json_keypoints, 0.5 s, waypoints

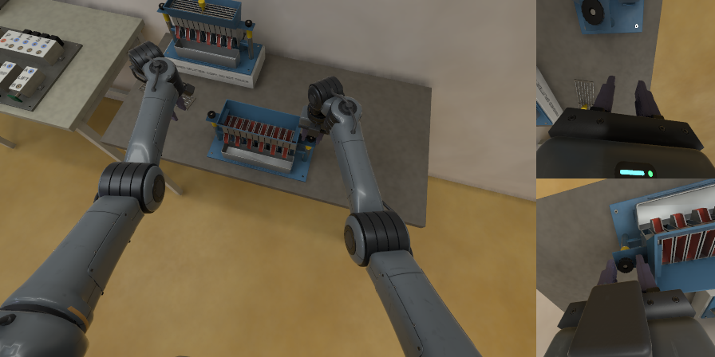R 647 -63 174, 0 0 -100, 13 99 0, 37. L 657 388 200, 0 0 -100, -95 32 0, 37. Base. Camera 215 9 867, 36 6 -93, 16 -99 0
{"right": {"points": [646.7, -63.1, 294.3, 643.3, -91.4, 174.4, 650.6, -35.2, 174.3]}, "left": {"points": [657.3, 387.8, 319.6, 630.4, 396.7, 199.5, 684.5, 378.4, 199.6]}, "base": [0.0, 0.0, 0.000]}

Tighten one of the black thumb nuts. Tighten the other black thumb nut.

{"right": {"points": [646.6, -64.1, 295.0, 643.2, -92.4, 175.0, 650.5, -36.2, 175.0]}, "left": {"points": [683.3, 290.5, 319.6, 655.6, 285.4, 199.5, 711.7, 295.7, 199.6]}}
